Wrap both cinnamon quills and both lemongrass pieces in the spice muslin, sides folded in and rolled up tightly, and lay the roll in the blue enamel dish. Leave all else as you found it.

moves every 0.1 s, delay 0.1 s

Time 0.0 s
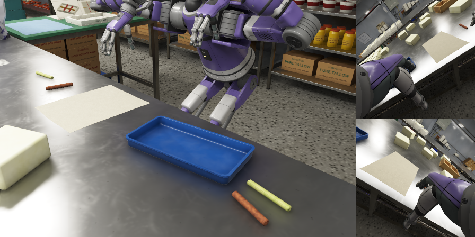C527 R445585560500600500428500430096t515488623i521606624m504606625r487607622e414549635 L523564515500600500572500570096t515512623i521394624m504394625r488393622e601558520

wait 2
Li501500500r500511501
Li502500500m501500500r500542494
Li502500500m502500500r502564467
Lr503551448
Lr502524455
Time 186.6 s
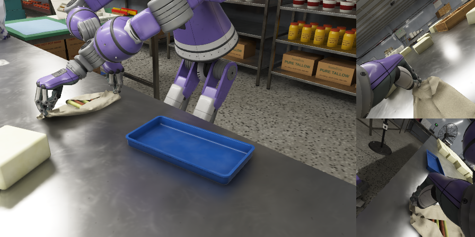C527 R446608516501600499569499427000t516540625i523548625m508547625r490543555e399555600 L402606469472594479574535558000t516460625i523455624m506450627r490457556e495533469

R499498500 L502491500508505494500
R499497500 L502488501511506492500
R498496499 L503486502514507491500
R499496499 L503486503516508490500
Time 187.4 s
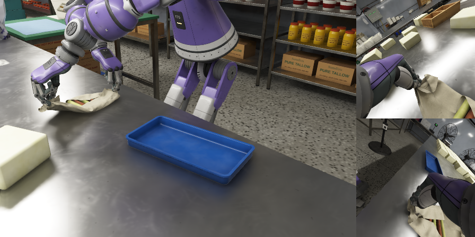C527 R446606515501600499568499427000t516540625i523548625m508547625r490543555e398554600 L404598472492599512586501550000t516460625i523455624m506450627r490457556e495516466

R498496499496500504500 L505489506513505489500
R498496499496500504500 L505490506513505489500
R498496499496500504500 L505491507512505489500
R498496499497501504500 L505491507511505490500
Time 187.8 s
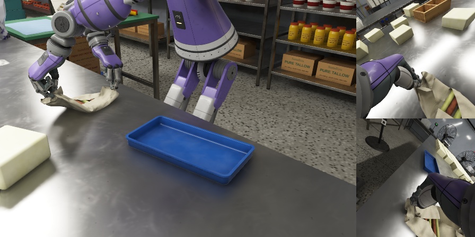C527 R445604515495600494568499427000t516540625i523548625m508547625r490543555e398554601 L407593475508595530588479542000t516460625i523455624m506450627r490457556e494512467

R499497500498501503500 L504494505509504492500
R499498500498500502500 L503496503506503494500
L501498502503501497500
hold
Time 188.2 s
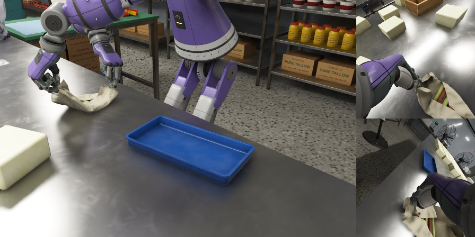C527 R444603514490599490568499427000t516540625i523548625m508547625r490543555e398553602 L409590477521589541587464533000t515460625i523455624m506450627r490457556e491515469

hold
hold
hold
hold
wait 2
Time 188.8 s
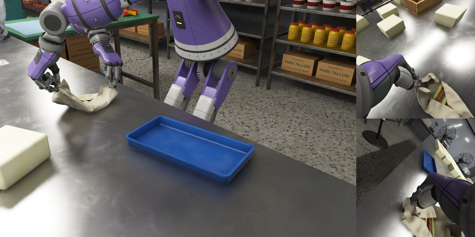C527 R444603514490599490568499427000t516540625i523548625m508547625r490543555e398554602 L409590477521588541587463533000t515460625i523455624m506450627r490457556e491515469

R499499499 L501499500
R498498499 L502496502
R497495498 L503493503
R497494497 L504491504
R496493496 L506490505e505488497
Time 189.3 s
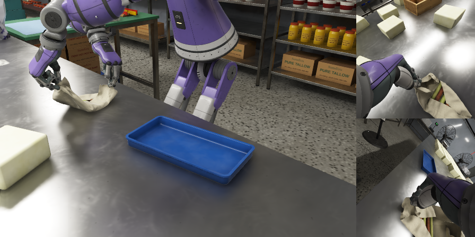C527 R443601514490599490568499427000t516540625i523548625m508547625r490543555e397553601 L410588478521589541587464533000t515460625i523455624m506450627r490457556e492514468

R496493496 L506488506
R495492496499500501500 L506488507
R494492496498500502500 L506489507
R494492495497500503500 L507490508
